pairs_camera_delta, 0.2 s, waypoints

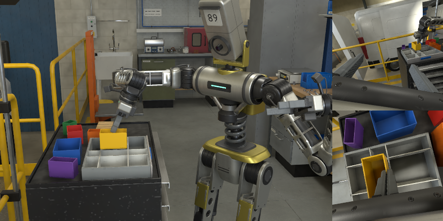R -199 71 1438, -42 88 20, -10 -26 96, 2. L 333 -5 1143, -100 8 -3, -2 15 99, 110. Base. Camera 586, 0 -96 -27

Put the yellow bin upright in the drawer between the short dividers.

R: position x=+0 y=+7 z=+2 rotation rx=+0.0 ry=+0.2 rz=-0.5 grip=-2 | L: position x=+0 y=+0 z=+0 | base forward=+0 left=+0 turn_left=+0.0
